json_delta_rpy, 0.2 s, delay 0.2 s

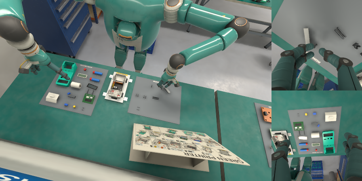R 553 -257 234, 0 0 -100, -1 -100 0, 126, tips 0 -75 146, 12 74 147, -12 74 147. L 369 296 54, 0 -1 -100, 64 -77 1, 11, tips 0 14 145, 12 -15 146, -12 -14 146. Base. Camera 815 156 761, -46 -3 -89, -21 98 8

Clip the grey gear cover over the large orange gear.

{"left": {"position": {"x": -0.9, "y": 9.6, "z": -2.8}, "rotation": {"roll": -0.1, "pitch": 0.0, "yaw": 1.1}, "grip": 0.11}}
